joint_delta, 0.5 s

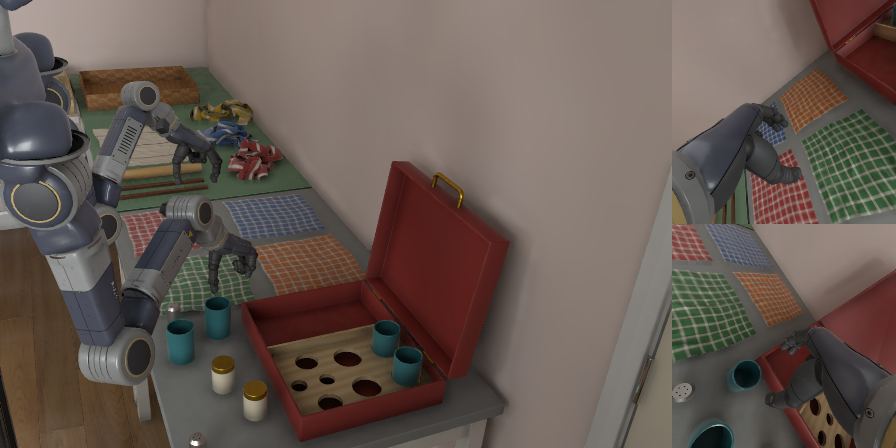R joints 19 16 -65 105 2 -77 21, 408 31 155, 0 0 -100, 88 48 0, 75, tips 15 2 124, 24 92 126, 7 92 125, -10 40 66, -22 39 60. L joints 13 18 22 122 15 -107 -27, 406 328 262, 0 0 -100, -100 0 0, 69, tips 14 -5 124, 24 -88 126, 7 -89 125, -10 -40 66, -21 -39 60. Torso joints 684. Base. Camera 95 -1173 952, 37 80 -47, 92 -39 5

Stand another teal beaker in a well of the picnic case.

R505408472430418611494501t500500500i500499500m500500500r500500500l500500500 Li500500500m500500500r500500500l500500500 B500500500
